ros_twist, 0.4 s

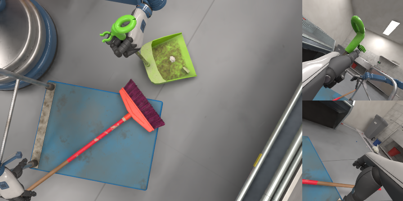R 824 124 411, 0 0 -100, 100 0 0, 136, tips 21 -15 175, 30 148 177, 6 149 178, -18 150 173, -40 147 146. L 389 650 712, 13 -98 -18, -94 -6 -33, 0, tips 98 -128 117, 33 -92 104, 7 -65 81, -17 -60 71, -39 -59 94. Camera 697 758 1619, -7 2 -100, 25 97 0

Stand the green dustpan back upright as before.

right_twist: {linear: {x: 0.000, y: 0.000, z: 0.000}, angular: {x: 0.00, y: 0.00, z: 0.00}}
right_gripper: {position: 0.136}
right_thumb: {thumb_x: 0.000, thumb_y: 0.000, thumb_z: 0.000}
right_index: {index_x: 0.000, index_y: 0.000, index_z: 0.000}
right_middle: {middle_x: 0.000, middle_y: 0.000, middle_z: 0.000}
right_ring: {ring_x: 0.000, ring_y: 0.000, ring_z: 0.000}
right_little: {little_x: 0.000, little_y: 0.000, little_z: 0.000}
left_twist: {linear: {x: -0.048, y: 0.030, z: 0.000}, angular: {x: -0.06, y: -0.08, z: -0.01}}
left_gripper: {position: 0.000}
left_thumb: {thumb_x: 0.000, thumb_y: 0.000, thumb_z: 0.000}
left_index: {index_x: 0.000, index_y: 0.000, index_z: 0.000}
left_middle: {middle_x: 0.000, middle_y: 0.000, middle_z: 0.000}
left_ring: {ring_x: 0.000, ring_y: 0.001, ring_z: -0.002}
left_little: {little_x: 0.000, little_y: 0.000, little_z: 0.000}
